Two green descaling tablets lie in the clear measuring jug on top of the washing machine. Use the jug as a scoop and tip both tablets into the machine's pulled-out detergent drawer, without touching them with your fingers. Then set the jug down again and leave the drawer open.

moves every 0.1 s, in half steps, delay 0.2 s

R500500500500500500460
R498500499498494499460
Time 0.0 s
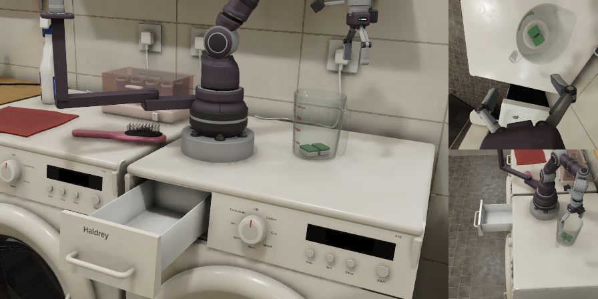C518 R571534514505600496490504599092e525487523

R494502499495486497460
R492502498491476496460
R487502498487466494500
R485504499484460492500
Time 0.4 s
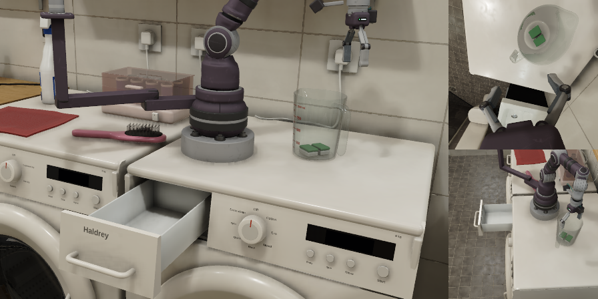C518 R571535514506600495486506599080e524486523

R485504499484458492500
R484506501485456490500
R481506502487454489500
R480508504492454489500
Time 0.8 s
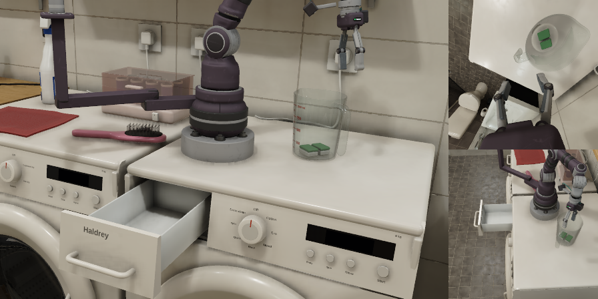C518 R569535513512599488466515593052e518484523

R478510505494454490500
R476512508498454490500
R472514511503454490500
R469516514508454493500
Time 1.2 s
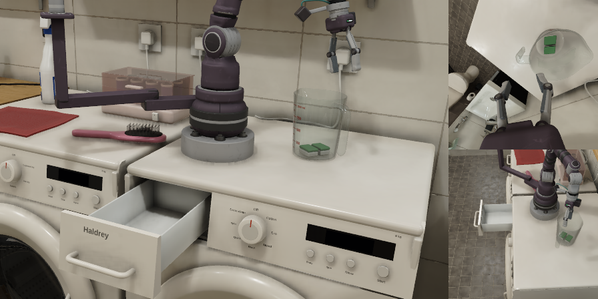C518 R566537514521597487444523580050e510481524

R467516517512454493500
R463518520516454495500
R461518521520456496500
R458520522523458498500
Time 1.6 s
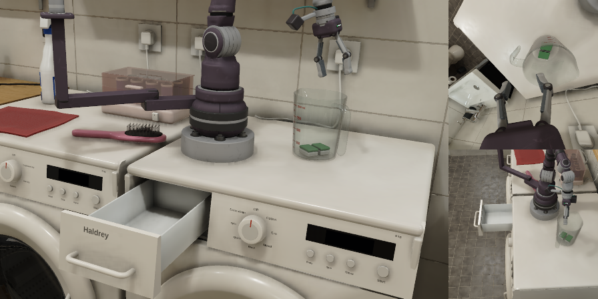C518 R561539516528596497426523564050e504480528

R457520524524458501500
R452520525525458503500
R448516524526458506500
R447512521525462508500
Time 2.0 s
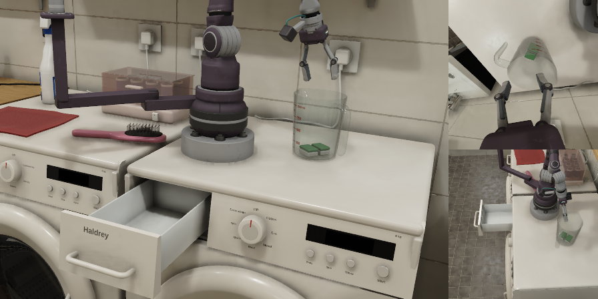C518 R554542519527595516413517547050e501480529

R451510518522466506500
R461510516518472504500
R474516516516478503500
R485514513
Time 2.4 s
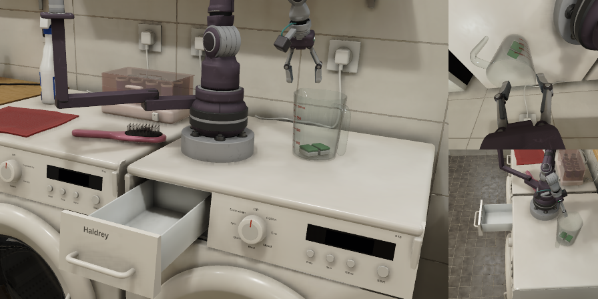C518 R545544523519592533405509529050e501480528

hold
R496504503502498501500
hold
hold
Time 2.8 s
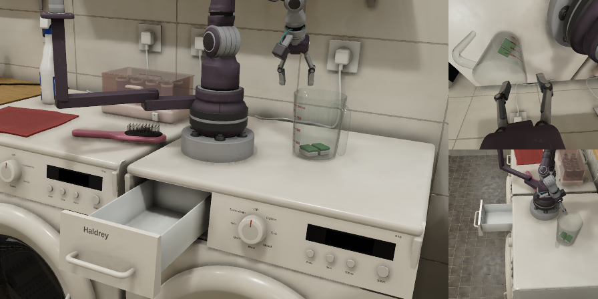C518 R543546525515591540403507522050e502480526

R502504501
R502514505
R502528510
R502544514
R503552517
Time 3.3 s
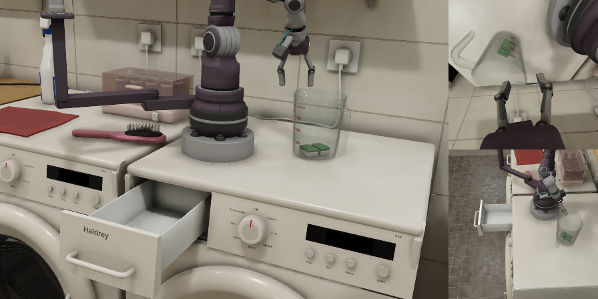C518 R543547525515590540403506522050e503480526

R503552517
R502544514
R502534510
R501524507
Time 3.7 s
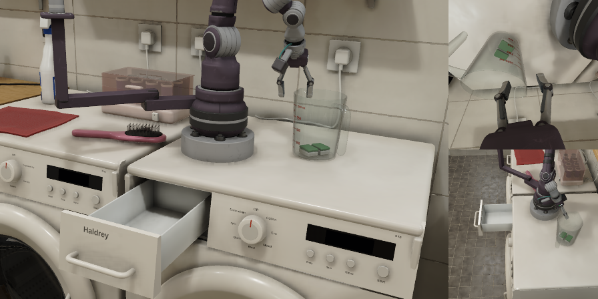C518 R543555528515590540403506522050e506481523

hold
R501506503
hold
R500500500500500500460
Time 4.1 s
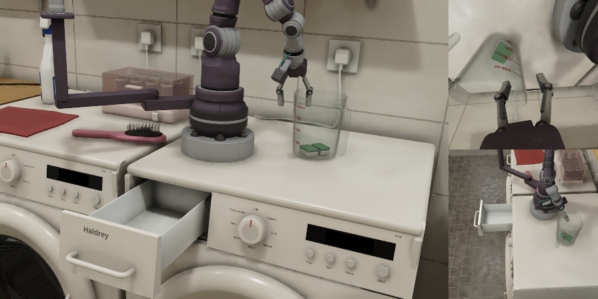C518 R544559529515590540403506522050e508481521

R500500500500500500460
R500500500500500500460
R500500500500500500460
R500500500500500500460
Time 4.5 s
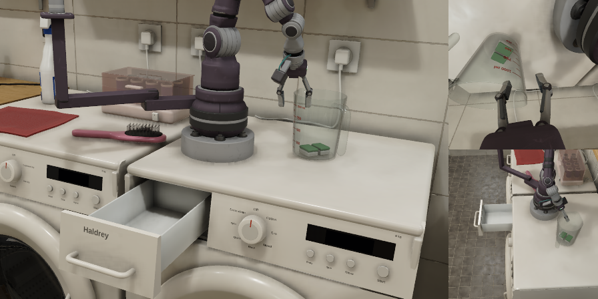C518 R544560529515590540403506522045e508481521

R500500500500500500467
hold
hold
hold
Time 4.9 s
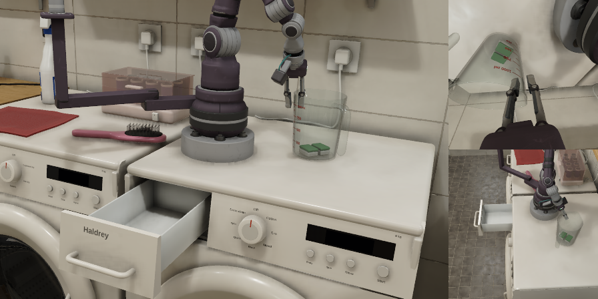C518 R544560529515590540403506522011e508481521

hold
hold
hold
R500482496505498498500
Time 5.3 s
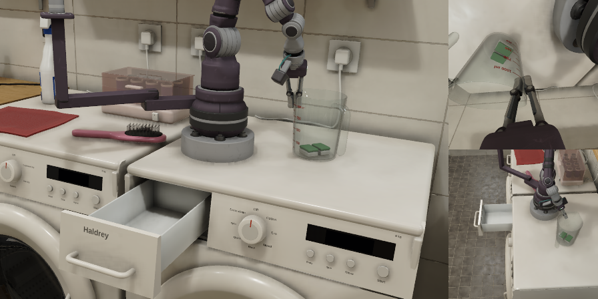C518 R544560529515590540403506522004e508481521

R495464487508500497500
R481448466510506498500
R463442444508516502500
R443444421505526507500
R425448408505532512500
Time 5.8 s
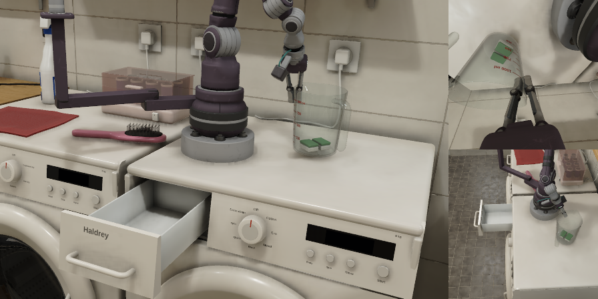C518 R543555527516589543403506523004e506481522

R411456401504538515500
R402464401503540517500
R394474403501542521500
R389480408502542523500
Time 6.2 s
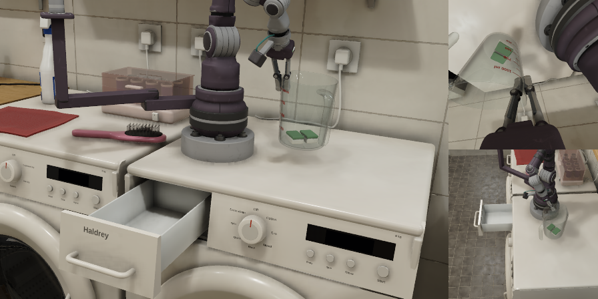C518 R533547513518588543408500538004e502480524

R384488414503542526500
R382494418502542528500
R381500424503542530500
R381504429504540533500
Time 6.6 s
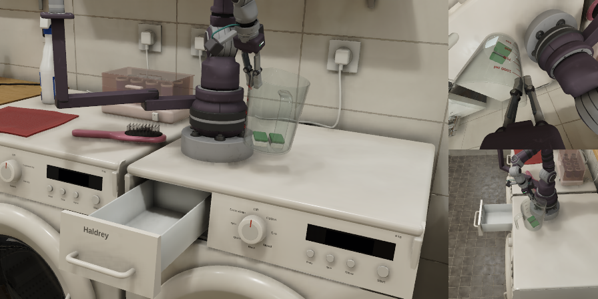C518 R515543498518590540420490559004e501481519

R383510434505538536500
R388516438506534538500
R393524445507532539500
R398530450507530539500
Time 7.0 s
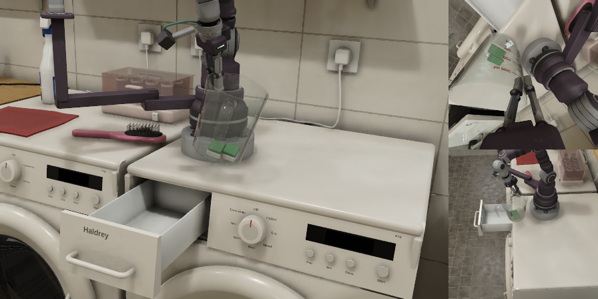C518 R496543486511591539438476575004e499484509

R403534457508528542500
R408538461510526543500
R416542468512522544500
R422546473514520545500
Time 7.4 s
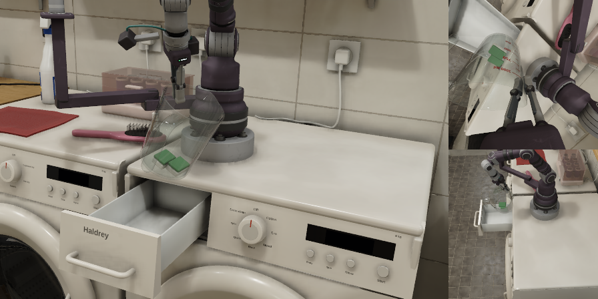C518 R479548478499590543459461582004e497490498

R431548477515518547500
R438548481515516547500
R450542484512512544500
R461536488511508537500
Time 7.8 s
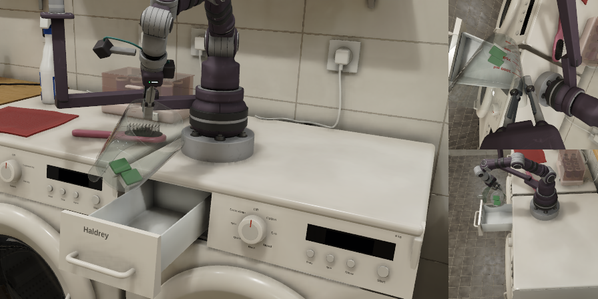C518 R466555474483584551481447582004e496500488

R477524493507506526500
hold
R496504498
hold
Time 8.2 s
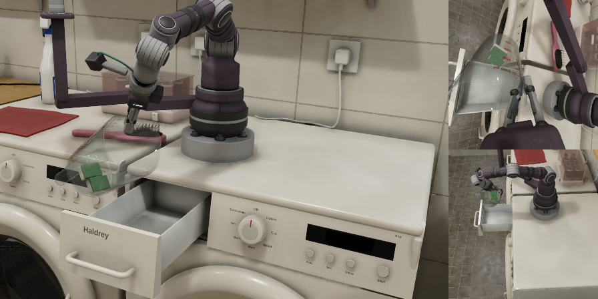C518 R459561471469575558498439579004e496510483

hold
hold
R494508499505500513500
R487518496508502524500
R483526494511502537500
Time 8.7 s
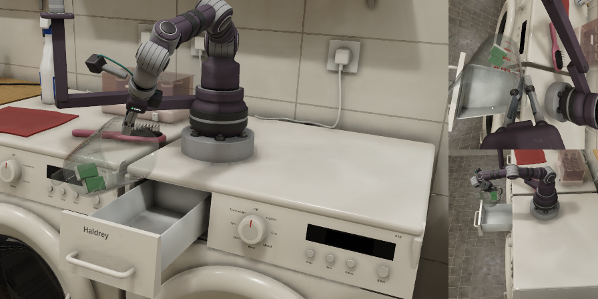C518 R459562471467574558500438579004e496511483

R483530494513502542500
R487530494514500545500
R494528495515498547500
R498524495513496546500
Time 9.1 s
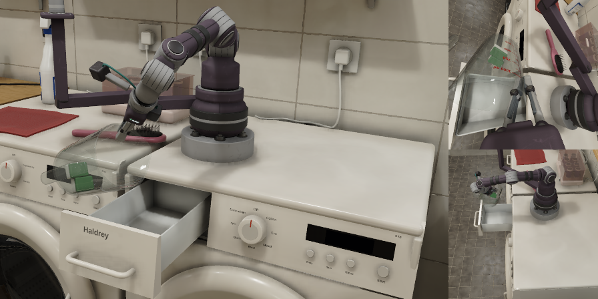C518 R457565471457565563511435575004e498518480

R502522496513492546500
R506518496512492544500
R508516497511490541500
R510512498507492537500
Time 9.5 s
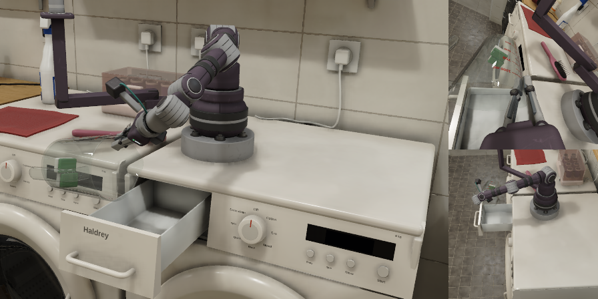C518 R456569470441546566527434570004e501530479

R509510500505492531500
R509506500505492527500
R509504500506492525500
R510502498506490525500
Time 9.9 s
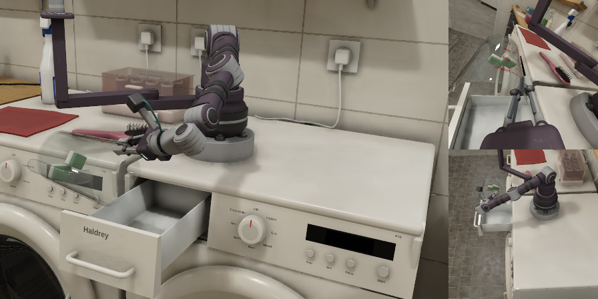C518 R457572470430529565538438569004e503538480

R510502498506490523500
R512500499506490523500
R512500499506490521500
R512498499506490521500
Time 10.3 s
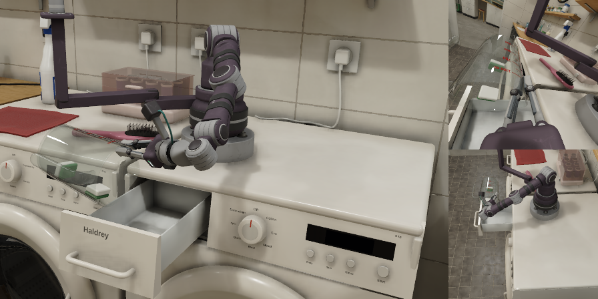C518 R459572469423517562542441569004e504543482

R512496499507488521500
R512496499507488521500
R512494497508488520500
R512494497506490519500
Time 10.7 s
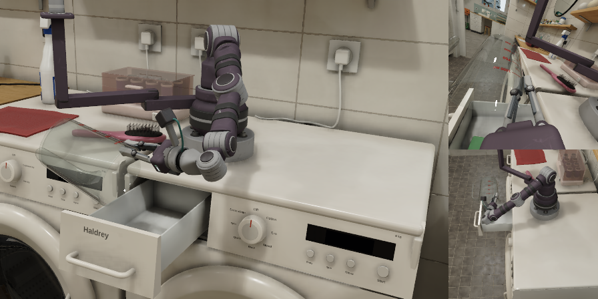C518 R460572469418505557545444569004e506547483

R511494496505490516500
R507496499505492512500
R504498500
hold
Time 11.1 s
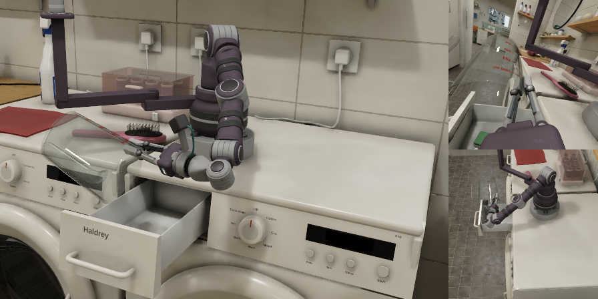C518 R462571469415494552546446570004e507550485

R502500501499500502500
R500500500
hold
hold
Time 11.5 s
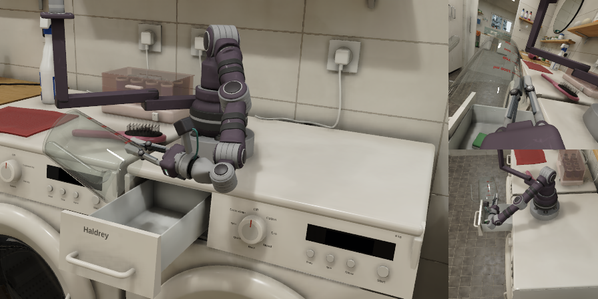C518 R463571469414491550546446570004e508550486

hold
hold
R493502501497506492500
R488504503493512483500
R480506504489518472500
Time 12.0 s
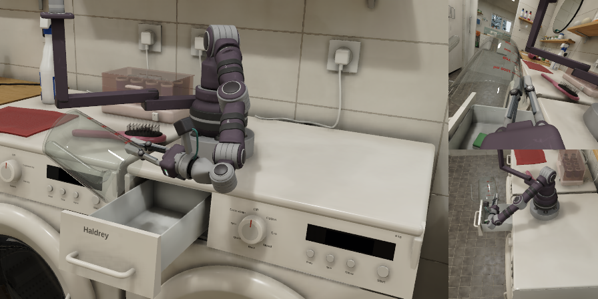C518 R463571469414491550546446570004e508550486

R478504505485520466500
R478502505486522460500
R479498503487520458500
R481494502488518456500
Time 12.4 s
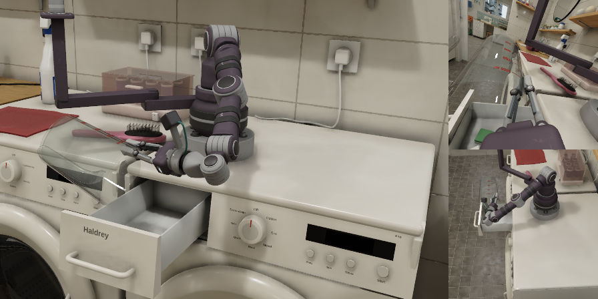C518 R460572469418505557545443569004e506547484

R484490501489516454500
R487486500489514454500
R490482502489510454500
R494478504489508454500
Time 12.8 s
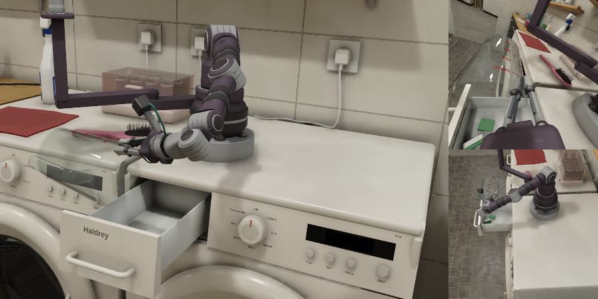C518 R457572470429529565538438569004e503538481

R498476504487506454500
R503474504487504454500
R507470504484504455500
R513468506484500455500
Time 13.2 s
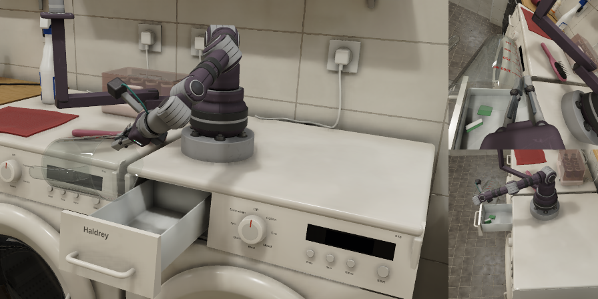C518 R456569470444550566524434571004e501527479

R519464507484498455500
R528462507484494455500
R536458509484492455500
R544456510484490455500
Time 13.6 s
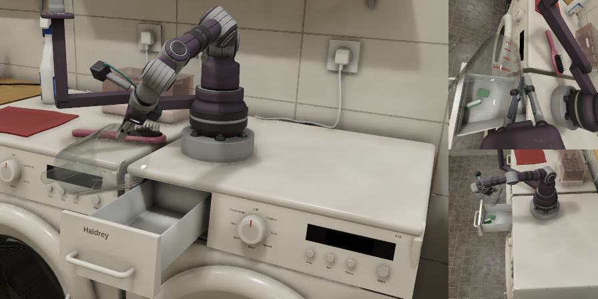C518 R457564471460569561507436577004e498515481

R551454514484488455500
R560452518484484455500
R567452522486482455500
R576454526487480458500
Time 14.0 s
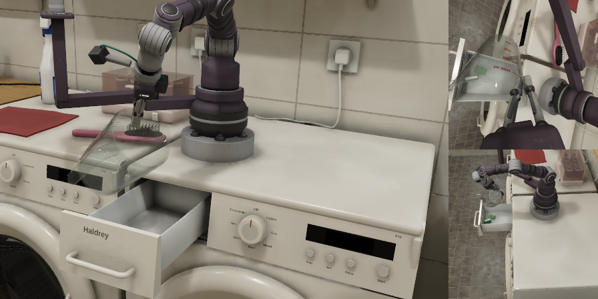C518 R464557472477582552487444582004e497503487

R582456529487478458500
R590460535489474459500
R595464542491472460500e502456563
R601470547493470461500
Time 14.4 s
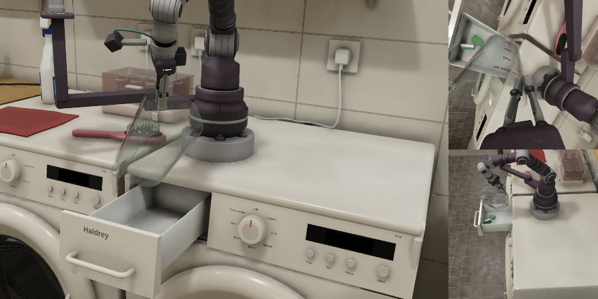C518 R476549476493590544465457583004e498492496

R605474554494468462500
R611482561496466462500
R612488566497464465500
R615494574498462468500
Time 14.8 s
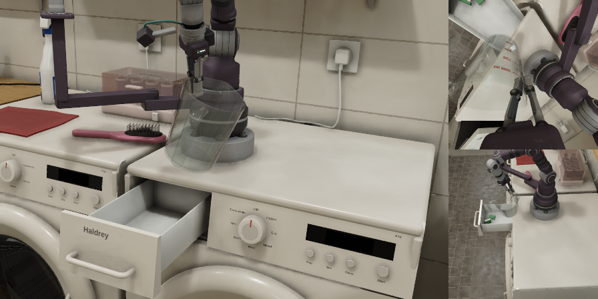C518 R492544483506592539444471577004e499485506

R617500580497460470500
R616506586498460472500
R614512589500458473500
R610518594501458476500
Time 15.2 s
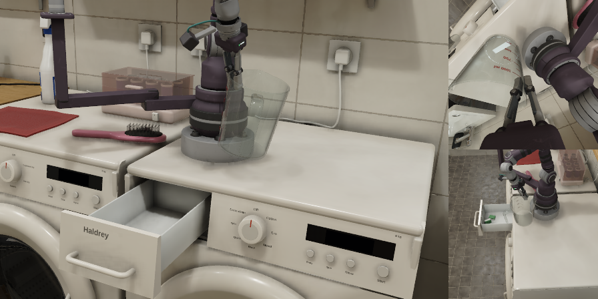C518 R510542494515591539424485564004e501481517

R605526598499458479500
R598534604498458481500
R589540604497460483500
R572544593497468488500
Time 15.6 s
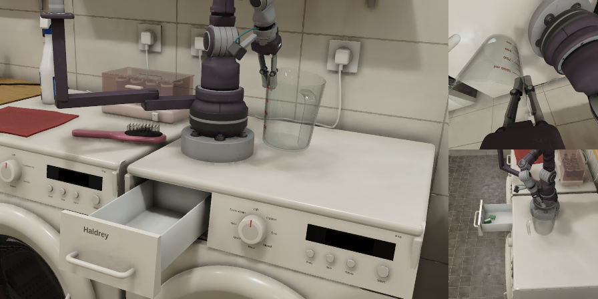C518 R528545509517589542410497544004e502480523

R556546576495476491500
R536546553494484495500
R521542535492492498500
R509534518
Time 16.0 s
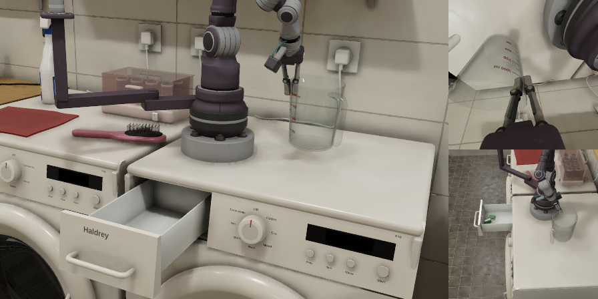C518 R541552525515589544403504525004e505480523

R503526508493500501500
hold
hold
R500502500
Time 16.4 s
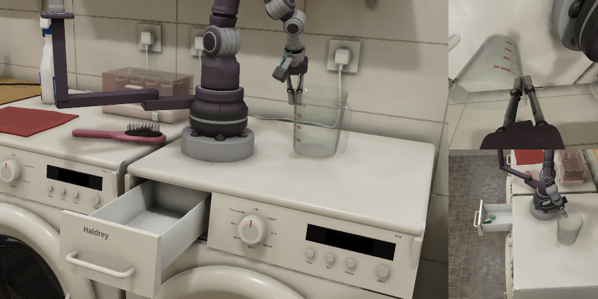C518 R544558529514590541403505522004e508481521

hold
R500500500501500498500
hold
hold
hold
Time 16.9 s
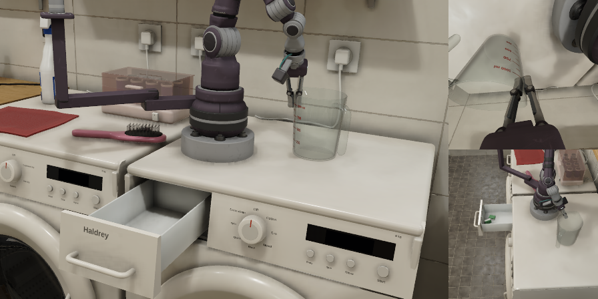C518 R544559529514591540402505522004e508481521

R502500501500500500526
hold
hold
hold
hold
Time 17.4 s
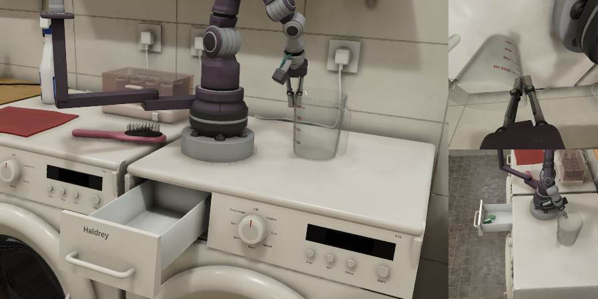C518 R544559529514590540403506522006e509481521

hold
hold
hold
R497490496500500500513
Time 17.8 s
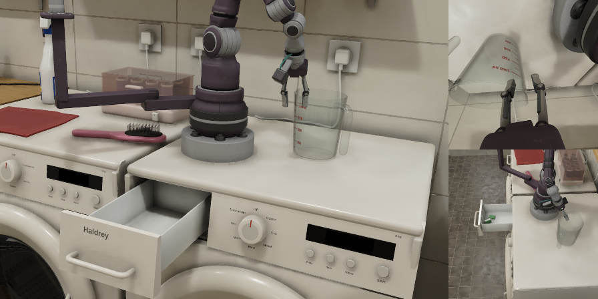C518 R544559529514590540403506522032e508481521

R495474491
R495452484500500500540
R493430479501500498540
R491414473501500498540
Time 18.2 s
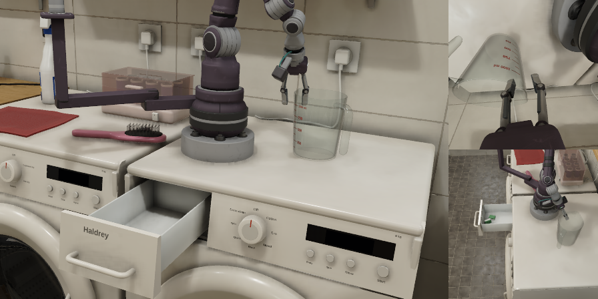C518 R544557528514590540403506522034e507481522

R489406468500500500540
R488410470500500500540
R489422472
R491444478499500502500
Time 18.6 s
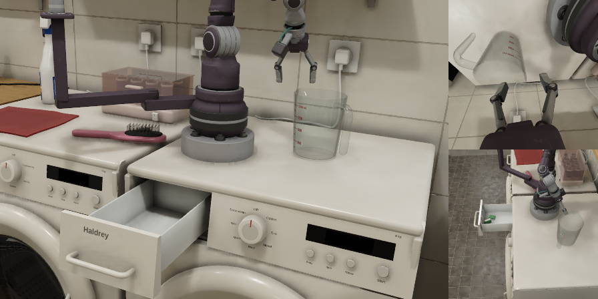C518 R542543524515590540403507522065e502480527

R494468486
R496486494
hold
hold
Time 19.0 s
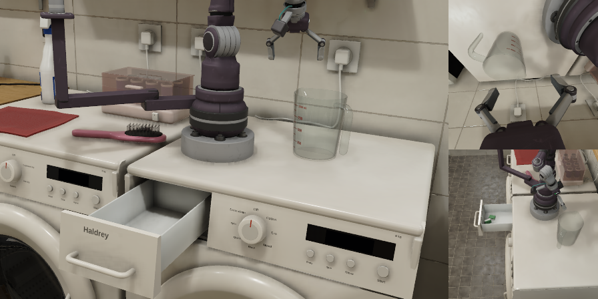C518 R541535521515591540403506522092e501480527

hold
hold
hold
hold
